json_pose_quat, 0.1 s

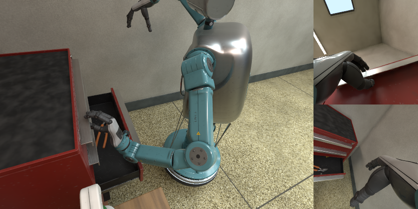R 455 21 540, 0 0 -100, 100 0 0, 96, tips 15 -12 123, 21 106 124, 4 106 125. L 420 502 347, 94 25 24, 23 6 -97, 33, tips 15 -23 124, 21 -71 125, 4 -71 125. Camera 73 798 797, 23 -71 -66, -93 -37 7
{"right": {"position": [0.455, 0.021, 0.540], "rotation": [0.000, -0.707, -0.707, 0.000], "gripper": 0.096, "thumb": [0.015, -0.012, 0.123], "index": [0.021, 0.106, 0.124], "middle": [0.004, 0.106, 0.125]}, "left": {"position": [0.420, 0.502, 0.347], "rotation": [0.625, -0.487, 0.377, -0.480], "gripper": 0.033, "thumb": [0.015, -0.023, 0.124], "index": [0.021, -0.071, 0.125], "middle": [0.004, -0.071, 0.125]}}

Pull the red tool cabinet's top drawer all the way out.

{"right": {"position": [0.455, 0.020, 0.540]}, "left": {"position": [0.428, 0.509, 0.350], "rotation": [0.624, -0.488, 0.377, -0.480], "gripper": 0.026, "thumb": [0.015, -0.025, 0.124], "index": [0.021, -0.066, 0.125], "middle": [0.004, -0.067, 0.125]}}
